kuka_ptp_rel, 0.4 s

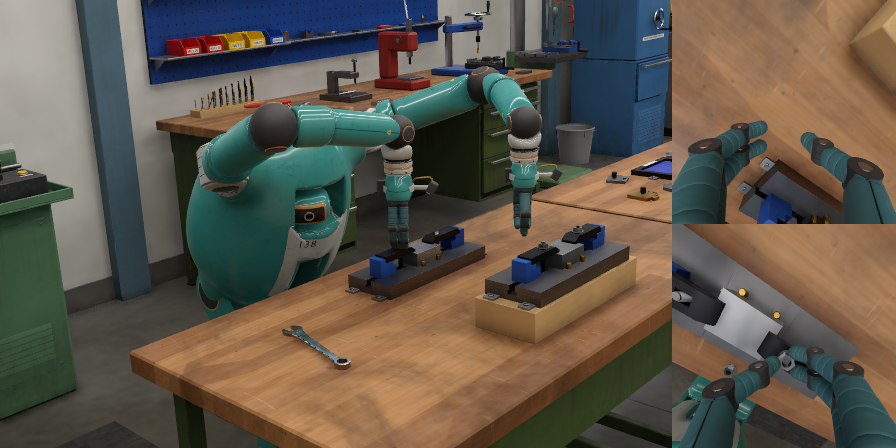R joints 136 51 -91 111 110 -78 138, 426 -35 92, 0 -1 -100, 59 -81 1, 9, tips 0 -12 145, 12 13 146, -12 14 146. L joints 131 70 -102 91 -69 80 -10, 560 235 80, 0 0 -100, 59 -81 0, 36, tips 0 27 146, 12 -26 147, -12 -26 147. Torso joints 383. Base. Camera 1601 -1388 665, -68 67 -28, 71 70 -5

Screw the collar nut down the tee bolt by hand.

R: PTP_REL {A1 0.76, A2 -0.34, A3 -1.01, A4 -0.47, A5 0.70, A6 0.40, A7 12.10}
R: GRIP(0.0)
L: PTP_REL {A1 0.00, A2 -0.01, A3 0.00, A4 -0.05, A5 0.01, A6 0.01, A7 -0.04}
L: GRIP(36.4)
